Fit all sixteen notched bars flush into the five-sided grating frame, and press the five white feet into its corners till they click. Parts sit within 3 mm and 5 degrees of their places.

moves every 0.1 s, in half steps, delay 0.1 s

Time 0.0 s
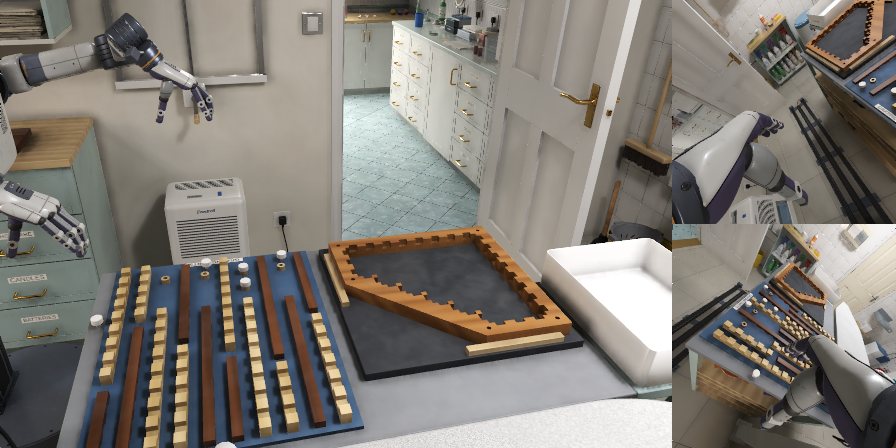C529 R372633459500600500598500521096t515488623i521606624m504606625r487607622l472604602e278545452 L408610577500600500402500479096t515512623i521394624m504394625r487393622l472396602e347584644

hold
B501500499
B505500497
B510500495
B515500492
B519501490
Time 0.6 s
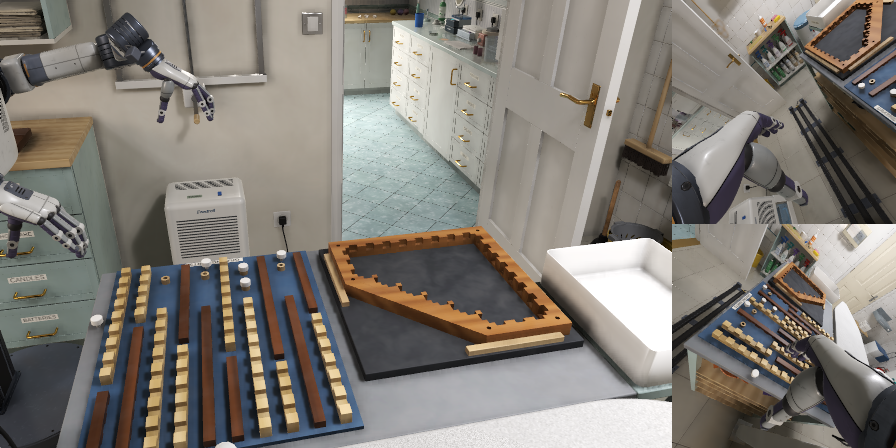C529 R374633458500600500598500520096t515488623i521606624m504606625r487607622l472604602e280545453 L410610576500600500402500480096t515512623i521394624m504394625r487393622l472396602e352584643

B524501487
B529500484
B534501481
B537503479
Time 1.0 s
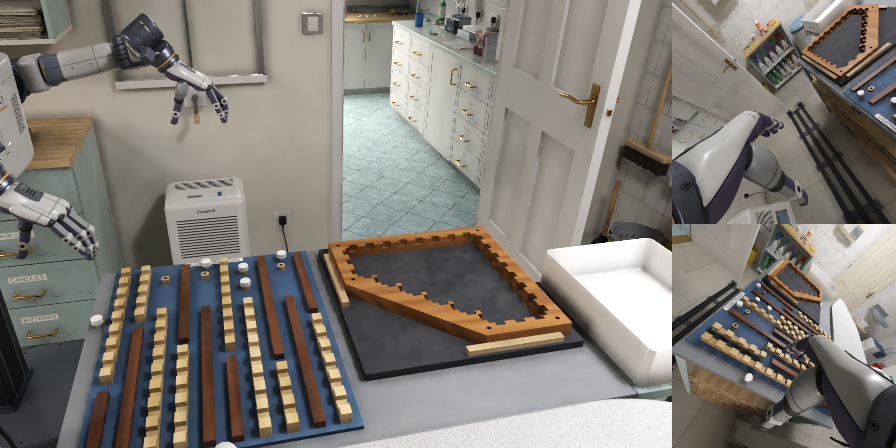C529 R380633456500600500599500516096t515488623i521606624m504606625r487607622l472604602e286545455 L421610572500600500401500484096t515512623i521394624m504394625r487393622l472396602e367584642

B542503477
B546504475
B550506474
B555507471
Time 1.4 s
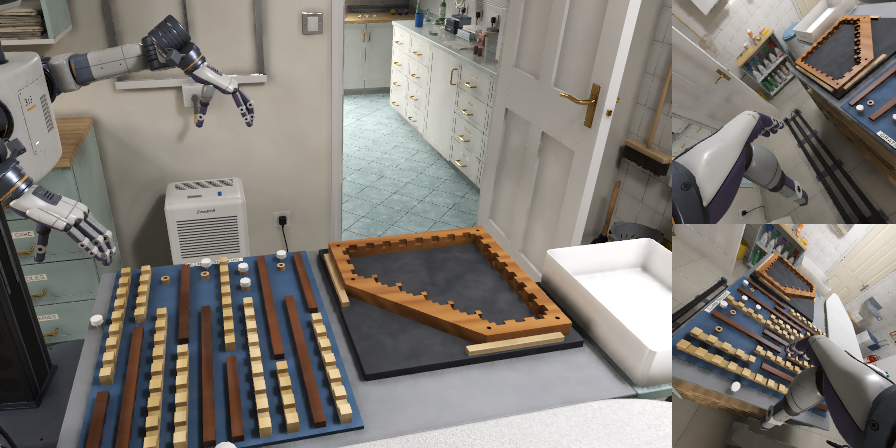C529 R389633453500600500600500509096t515488623i521606624m504606625r487607622l472604602e296545459 L439610566500600500400500491096t515512623i521394624m504394625r487393622l472396602e390584639

B558508469
B561510467
B564512466
B566514465
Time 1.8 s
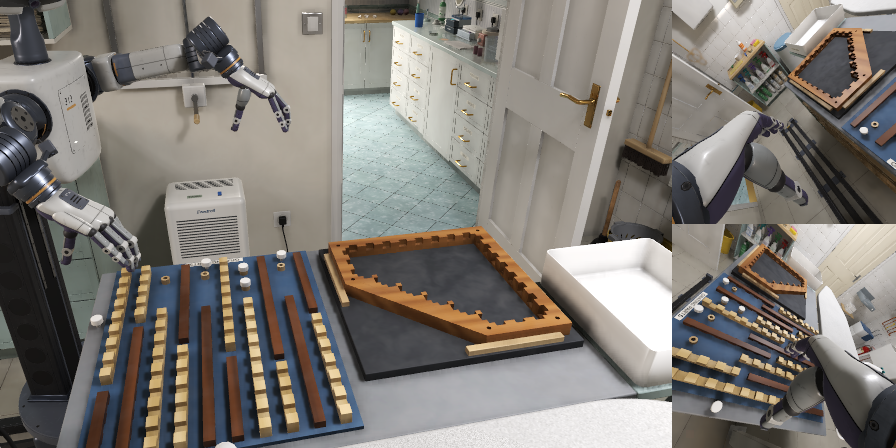C529 R403633450500600500600500500096t515488623i521606624m504606625r487607622l472604602e311545465 L462610558500600500400500500096t515512623i521394624m504394625r487393622l472396602e422584635

B568517464
B569519463
B570521463
B571524462
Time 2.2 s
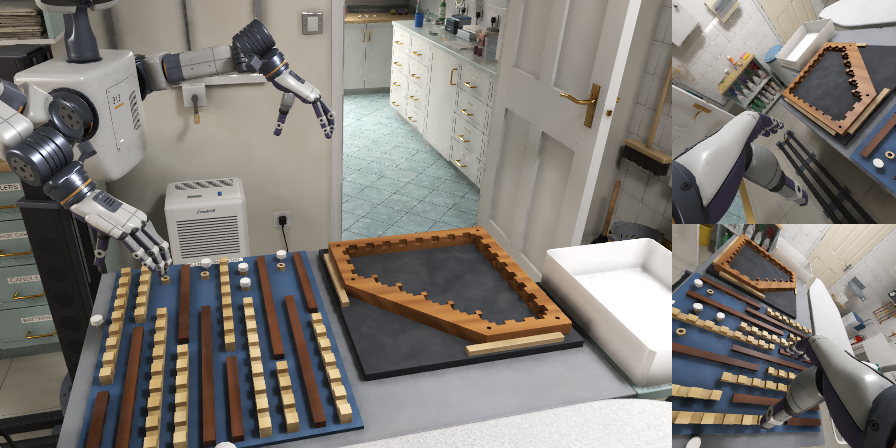C529 R416633449500600500600500490096t515488623i521606624m504606625r487607622l472604602e323545471 L485610550500600500400500510096t515512623i521394624m504394625r487393622l472396602e448584632

B571526462
B570528461
B569530461
B569532461
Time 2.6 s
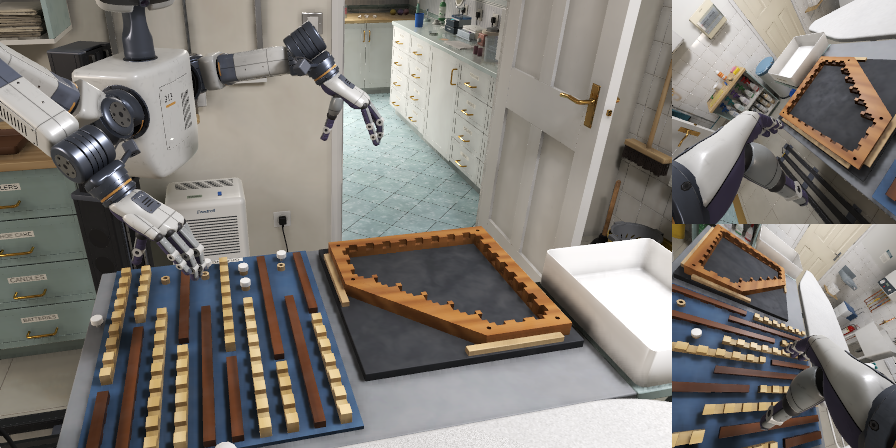C529 R431633448500600500598500479096t515488623i521606624m504606625r487607622l472604602e342545481 L512610541500600500402500521096t515512623i521394624m504394625r487393622l472396602e484584627

B567533462
B565535462
B561536464
B559536465
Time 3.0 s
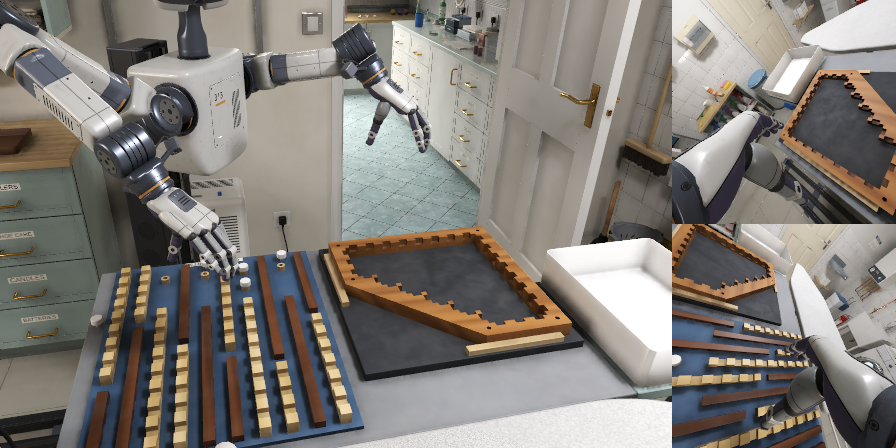C529 R447633450500600500594500466096t515488623i521606624m504606625r487607622l472604602e365545495 L539610532500600500406500533096t515512623i521394624m504394625r487393622l472396602e526584620

B556536465
B553537466
B550537468
B546535470
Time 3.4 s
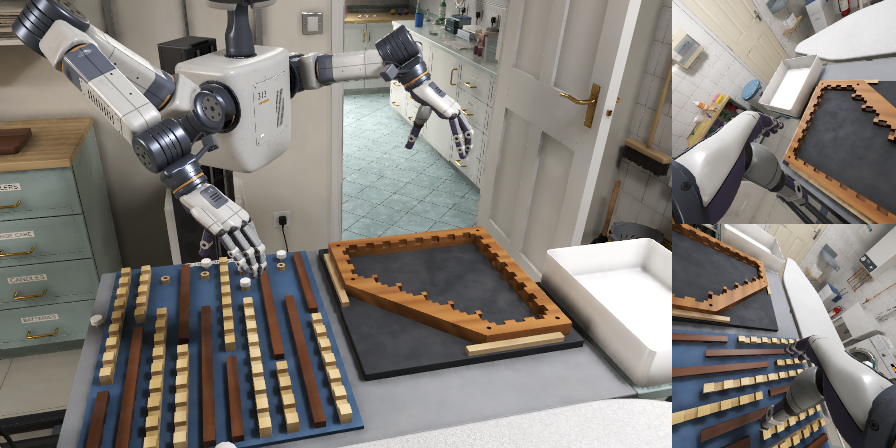C529 R459633453500600500590500457096t515488623i521606624m504606625r487607622l472604602e382545507 L559610525500600500410500543096t515512623i521394624m504394625r487393622l472396602e555584614

B541533472
B538532473
B535530475
B531528477
